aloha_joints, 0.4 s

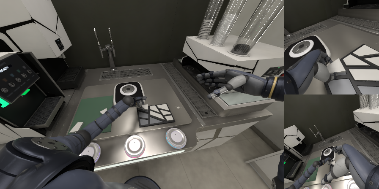R joints 47 29 -10 120 -99 84 -114, 469 -74 1383, -22 85 -47, 97 25 -2, 96, tips 15 -12 123, 21 106 124, 4 106 125, -13 107 122, -28 104 102. L joints 18 30 -23 96 23 -59 53, 596 219 979, 14 -38 -91, -94 -34 0, 20, tips 15 -23 124, 15 -71 125, 7 -45 63, -10 -42 56, -22 -42 51. Torso joints 880. Camera 127 31 1596, 67 28 -69, 39 -92 0
[0.316, 0.522, -0.404, 1.673, 0.396, -1.024, 0.933, 0.21, 0.015, -0.023, 0.124, 0.015, -0.071, 0.125, 0.007, -0.045, 0.063, -0.010, -0.042, 0.056, -0.022, -0.042, 0.051, 0.824, 0.512, -0.183, 2.093, -1.729, 1.462, -1.988, 1.00, 0.015, -0.012, 0.123, 0.021, 0.106, 0.124, 0.004, 0.106, 0.125, -0.013, 0.107, 0.122, -0.028, 0.104, 0.102, 0.880]

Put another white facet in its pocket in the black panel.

[0.321, 0.518, -0.413, 1.648, 0.417, -0.996, 0.906, 0.06, 0.016, -0.035, 0.122, 0.017, -0.059, 0.122, 0.007, -0.045, 0.062, -0.010, -0.042, 0.056, -0.021, -0.041, 0.052, 0.823, 0.513, -0.181, 2.093, -1.727, 1.462, -1.990, 1.00, 0.015, -0.012, 0.123, 0.021, 0.106, 0.124, 0.004, 0.106, 0.125, -0.013, 0.107, 0.122, -0.028, 0.104, 0.102, 0.880]
